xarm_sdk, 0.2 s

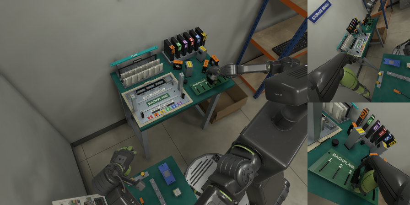R 451 -327 11, 0 0 -100, 95 -32 0, 34, tips 15 13 124, 15 81 125, 6 44 74, -10 41 66, -22 39 60. L 346 447 271, -1 -1 -100, -49 87 -1, 96, tips 15 12 123, 21 -106 124, 4 -106 125, -13 -107 122, -28 -104 102. Base. Camera 98 535 1136, 38 -36 -85, -72 -69 -2
right.set_servo_cartesian([451.3, -327.2, 11.2, -180.0, 0.0, 71.6])
right.set_gripper_position(304)
right.move_thumb(15.2, 13.0, 124.1)
right.move_index(15.1, 81.0, 125.5)
right.move_middle(6.1, 43.6, 74.2)
right.move_ring(-9.7, 40.5, 66.2)
right.move_little(-21.6, 39.2, 59.7)
left.set_servo_cartesian([345.8, 446.8, 270.9, -179.7, -0.9, -150.6])
left.set_gripper_position(850)
left.move_thumb(15.0, 12.0, 123.1)
left.move_index(21.1, -105.7, 124.2)
left.move_middle(4.0, -106.2, 125.3)
left.move_ring(-12.6, -106.9, 121.5)
left.move_little(-28.2, -104.4, 102.2)
base.move(0.0, 0.0, 0.0)

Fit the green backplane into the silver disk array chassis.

right.set_servo_cartesian([450.7, -327.4, 7.5, -180.0, -0.1, 71.6])
right.set_gripper_position(258)
right.move_thumb(15.2, 15.9, 124.2)
right.move_index(15.1, 76.0, 125.5)
right.move_middle(6.1, 43.6, 73.6)
right.move_ring(-10.5, 40.5, 66.3)
right.move_little(-21.1, 39.2, 59.0)
left.set_servo_cartesian([345.7, 446.8, 270.9, -179.6, -0.9, -150.6])
